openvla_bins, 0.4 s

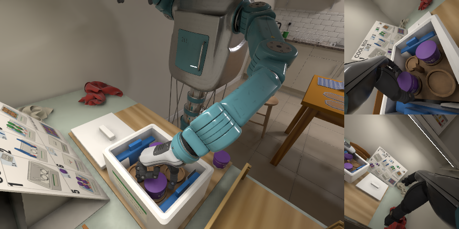R -125 -404 549, -8 81 59, -75 34 -57, 96, tips 15 -12 123, 21 106 124, 4 106 125. L -43 169 396, -10 88 47, 98 17 -11, 44, tips 15 -6 125, 15 -87 126, 7 -44 67. Camera 501, 8 -81 -59

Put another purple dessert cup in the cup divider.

128 128 128 128 128 128 255 128 128 128 128 128 128 128 128 128 141 96 112 138 107 115 120 128 127 128 128 128 128 128 127 131
